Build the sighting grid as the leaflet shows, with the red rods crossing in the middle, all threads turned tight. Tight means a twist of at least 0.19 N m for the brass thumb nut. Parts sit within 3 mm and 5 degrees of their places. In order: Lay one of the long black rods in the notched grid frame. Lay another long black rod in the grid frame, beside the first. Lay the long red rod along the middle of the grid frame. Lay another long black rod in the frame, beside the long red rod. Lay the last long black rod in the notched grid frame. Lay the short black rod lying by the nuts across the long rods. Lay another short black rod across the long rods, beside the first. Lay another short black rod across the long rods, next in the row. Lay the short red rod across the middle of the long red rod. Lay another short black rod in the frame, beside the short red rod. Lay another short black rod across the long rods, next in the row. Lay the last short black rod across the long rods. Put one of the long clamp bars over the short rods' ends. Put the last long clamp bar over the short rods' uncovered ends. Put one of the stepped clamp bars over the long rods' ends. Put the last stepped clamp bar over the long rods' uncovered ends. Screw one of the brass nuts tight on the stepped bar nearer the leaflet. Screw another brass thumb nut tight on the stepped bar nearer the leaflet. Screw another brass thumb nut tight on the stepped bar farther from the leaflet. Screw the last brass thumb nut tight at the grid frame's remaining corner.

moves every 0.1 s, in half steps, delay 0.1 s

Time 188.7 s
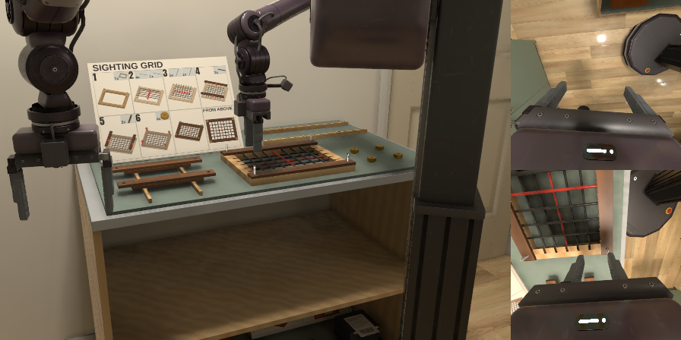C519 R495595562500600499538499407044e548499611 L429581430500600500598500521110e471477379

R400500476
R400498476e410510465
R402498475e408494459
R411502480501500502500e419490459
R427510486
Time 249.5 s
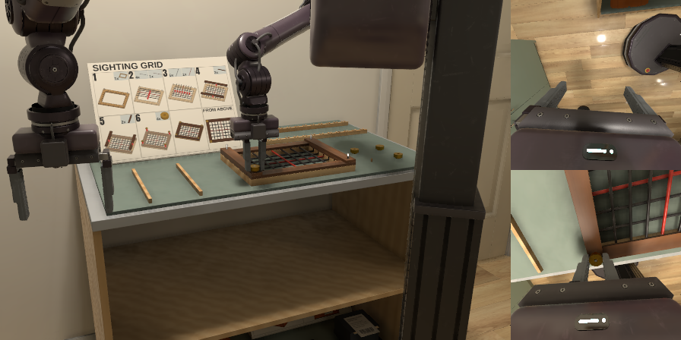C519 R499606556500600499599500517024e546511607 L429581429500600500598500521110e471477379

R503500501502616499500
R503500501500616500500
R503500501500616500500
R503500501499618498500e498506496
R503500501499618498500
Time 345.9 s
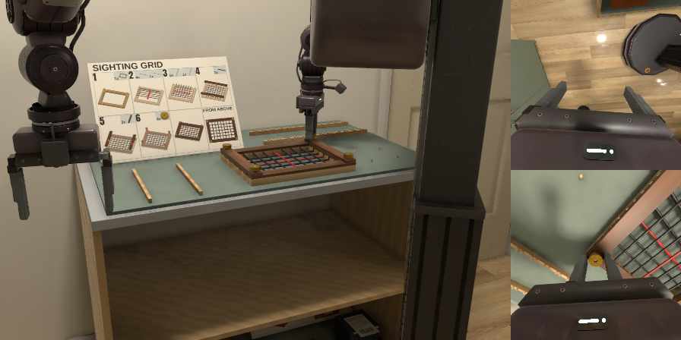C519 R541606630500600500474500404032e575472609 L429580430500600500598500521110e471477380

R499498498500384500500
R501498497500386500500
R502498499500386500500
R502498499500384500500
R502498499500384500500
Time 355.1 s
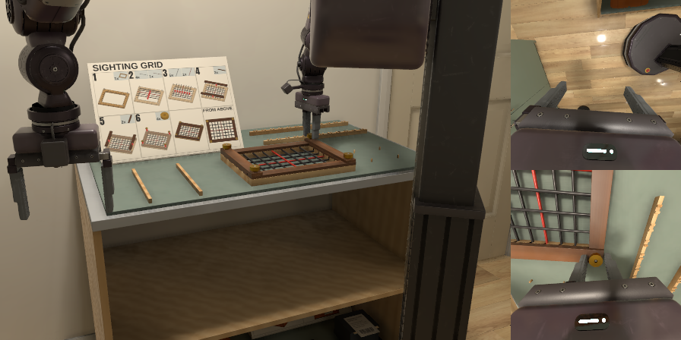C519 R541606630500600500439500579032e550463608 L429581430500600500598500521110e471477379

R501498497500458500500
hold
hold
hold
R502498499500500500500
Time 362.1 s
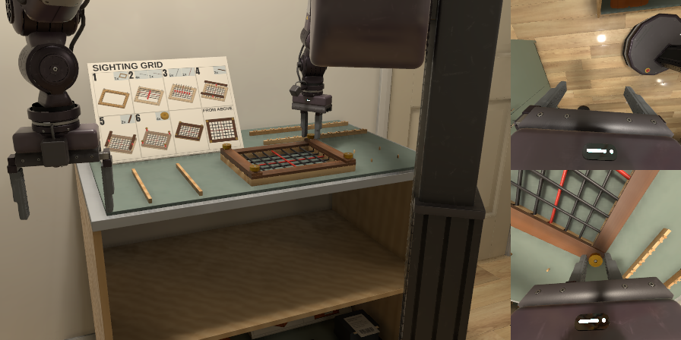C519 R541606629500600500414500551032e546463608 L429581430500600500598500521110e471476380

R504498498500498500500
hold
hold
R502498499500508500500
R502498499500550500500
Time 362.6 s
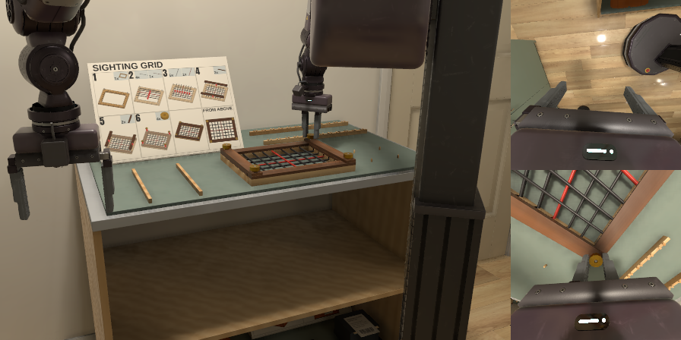C519 R541606629500600500412500548024e545463608 L429580430500600500598500521110e471476379

R502498499502594499500
R502498499502612499500
R502498499501616502500e546508505
R502498499501618502500
R502498499500616500500
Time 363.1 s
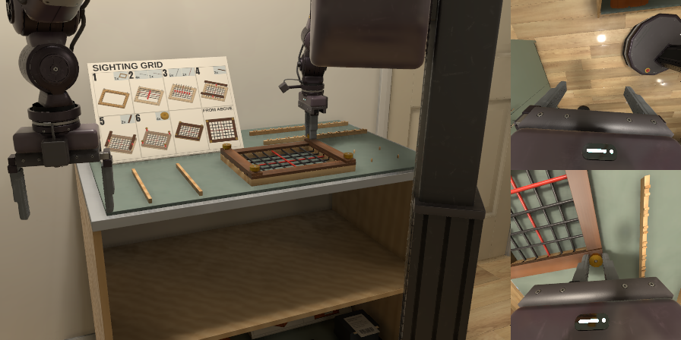C519 R541606630500600500484500599024e556464609 L429580430500600500598500521110e471477379

R501498497500616500500
R501498497500618500500
R501498497500618500500
R501498497500616500500
R500498496500616500500
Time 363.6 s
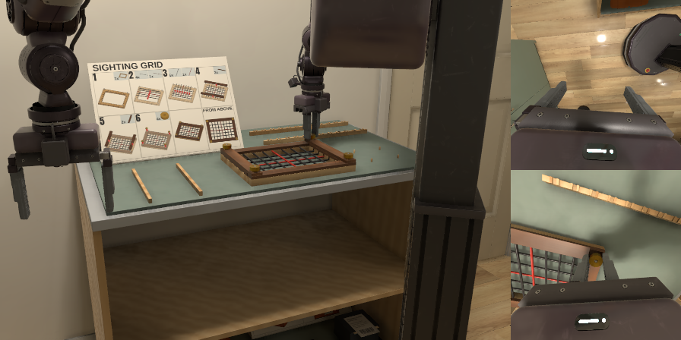C519 R541606630500600500581500558024e566467610 L429580430500600500598500521110e471477380

R500498496500616500500
R500498496500618500500
R500498496500618500500
R498498496500618500500
R498498496500616500500
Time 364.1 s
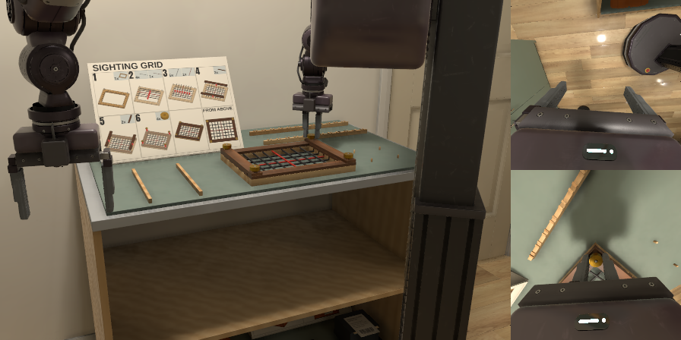C519 R542606630500600500588500453024e572470609 L429580430500600500598500521110e471477380

R498498496500616500500
R498498496500616500500
R498498496500618500500
R498498496500618500500
R496498497501616502500
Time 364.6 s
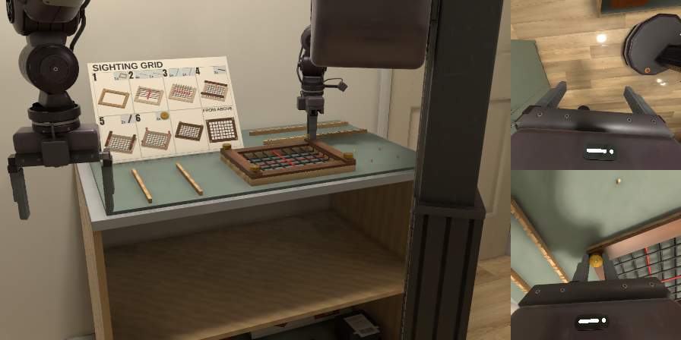C519 R542606630501600500498500400024e575472609 L429580430500600500598500521110e471477380

R496498497501616502500
R497498499501618502500
R497498499501618502500
R497498499501616502500
R497498499501608502500
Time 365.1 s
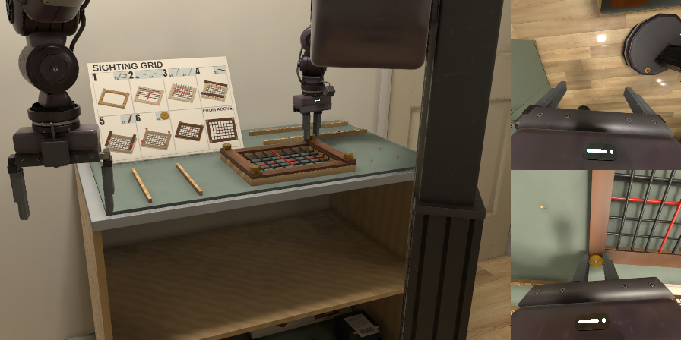C519 R542606629500600500410500457024e577473609 L429580430500600500598500521110e471477380

R498498501501568502500
R500498500503524501500
hold
R500498500500500500500
hold
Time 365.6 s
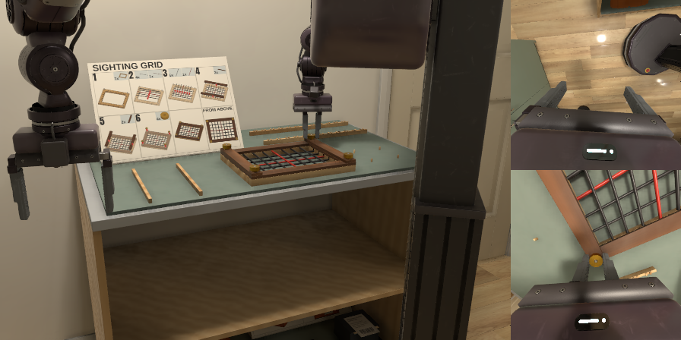C519 R541606629500600500400500497024e578474609 L429580430500600500598500521110e471477380

hold
R500498500500500500510
R500498500500500500508
hold
hold
R501498497500492500500
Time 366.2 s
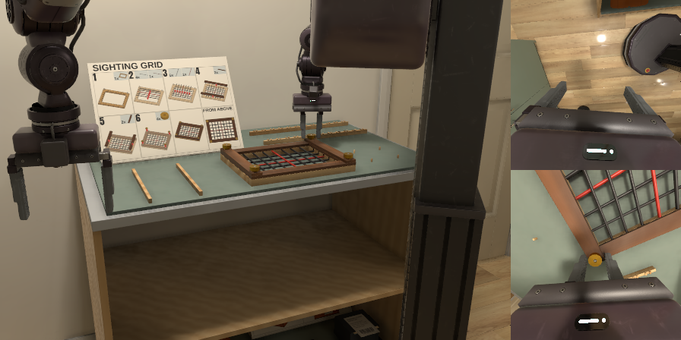C519 R541606630500600500400500498034e578474609 L429581430500600500598500521110e471477380

R503498496500454500500
R504498498500412500500
R502498499501392502500
R502498499501388502500
R501498497500388500500
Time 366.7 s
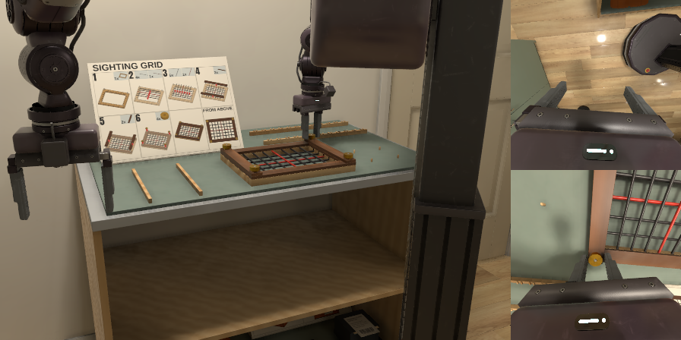C519 R541606630500600500422500437032e577473609 L429580430500600500598500521110e471477380

R501498497502390499500
R502498499502390499500e486494502
R502498499500390500500
R503498496500390500500
R501498497500388500500
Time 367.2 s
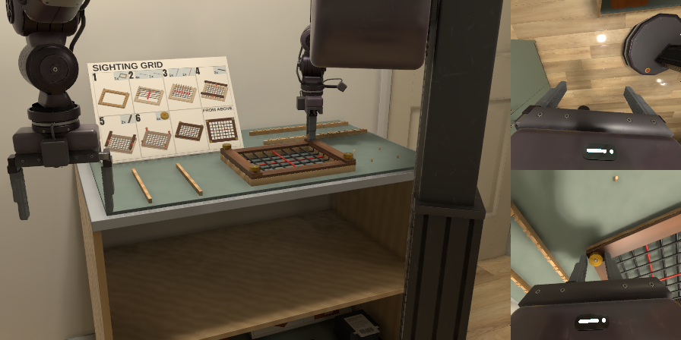C519 R541606630500600500515500401032e574472609 L429581430500600500598500521110e471477380

R503498496500388500500
R502498499500390500500
R502498499500390500500
R502498499500390500500
R501498497500388500500
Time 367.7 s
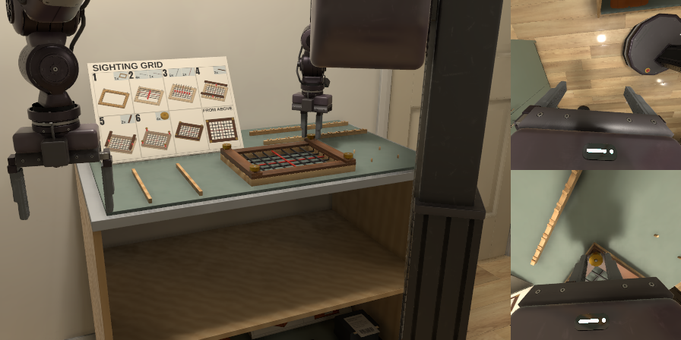C519 R541606630500600500593500464032e572470609 L429580430500600500598500521110e471477379

R501498497500388500500
R501498497501390502500
R501498497501390502500e474488501
R502498499500390500500
R502498499500398500468
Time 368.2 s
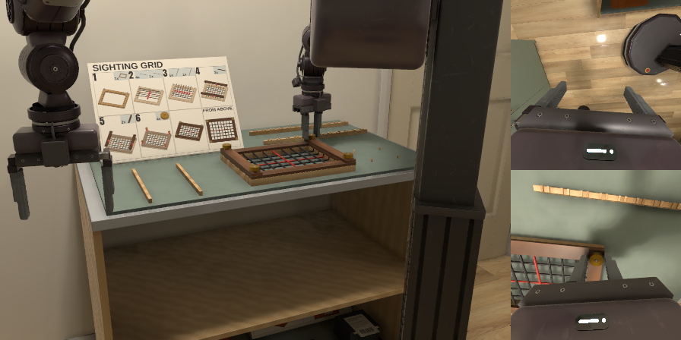C519 R541606629500600500577500563032e567468610 L429580430500600500598500521110e471477379

R502498499500436500500
R501498497500476500500
hold
hold
hold
R501498497500510500500
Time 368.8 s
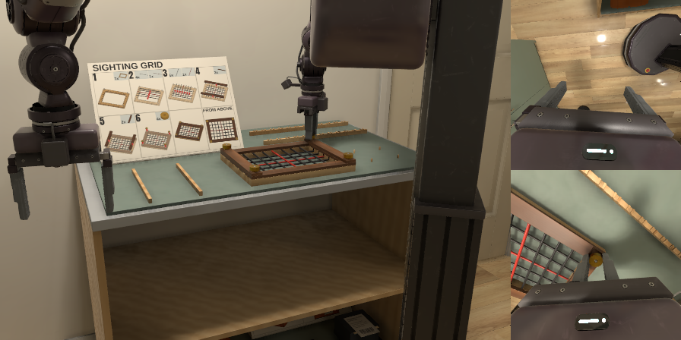C519 R541606630500600500547500588024e563466610 L429580430500600500598500521110e471477379

R501498497500550500500
R501498497500592500500
R501498497501612502500
R501498497501616502500
R501498497500616500500
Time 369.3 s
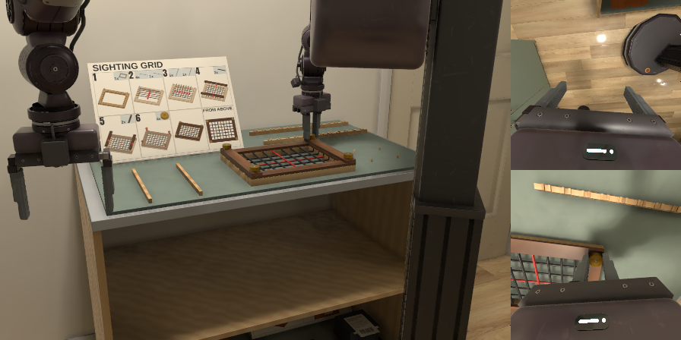C519 R541606630500600500588500548024e568468610 L429580430500600500598500521110e471477380

R501498497500618500500
R500498496500618500500
R500498496500616500500
R500498496500616500500
R498498496500618500500
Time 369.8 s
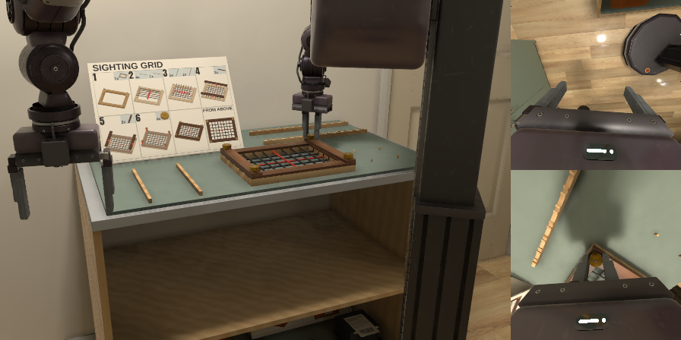C519 R541606630500600500582500443024e573471609 L429580430500600500598500521110e471477380

R498498496500618500500
R499498498501616502500
R501498497501616502500
R499498498500616500500
R499498498500616500500
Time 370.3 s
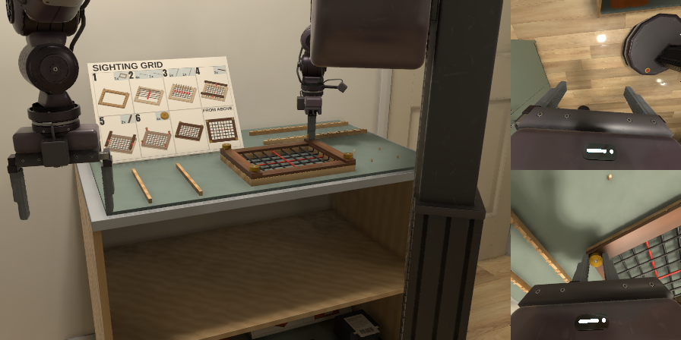C519 R541606630500600500486500401024e576472609 L429580430500600500598500521110e471477380

R499498498500618500500
R499498498501618502500
R503498496500610500500
R503498496500570500500
R501498497500526500500
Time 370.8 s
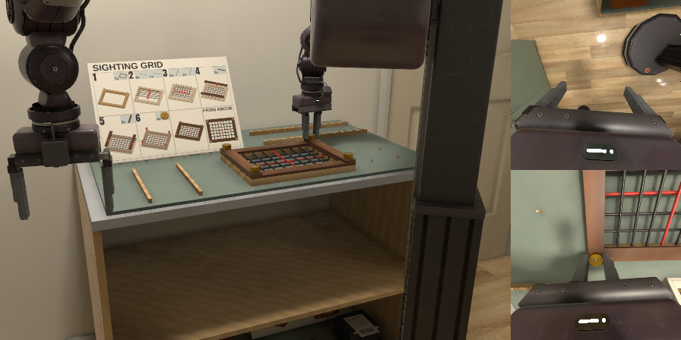C519 R541606630500600500406500465025e577474609 L429580430500600500598500521110e471477380

hold
hold
R501498497500502500511
hold
hold
hold
